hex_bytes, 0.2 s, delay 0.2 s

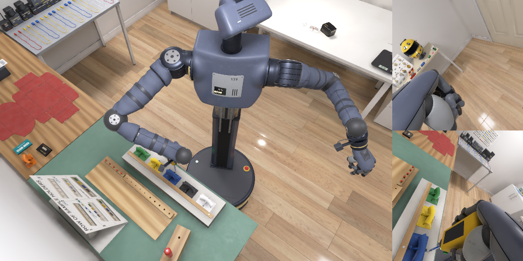R -167 1215 637, -3 100 7, -59 -8 80, 35, tips 6 17 123, 22 65 125, 4 69 126, -13 69 122, -28 87 110. L 622 1101 496, 0 100 0, -53 0 85, 0, tips 21 -44 80, 18 -47 124, 6 -44 74, -10 -40 66, -22 -38 60. Base. Camera 1444, -3 84 55, 100 3 0

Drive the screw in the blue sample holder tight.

8447F58717C781F820CBA800800800800800800800800800800800800800800800800800800800800800FFF800800800800800800800800800800800800800800800800800800
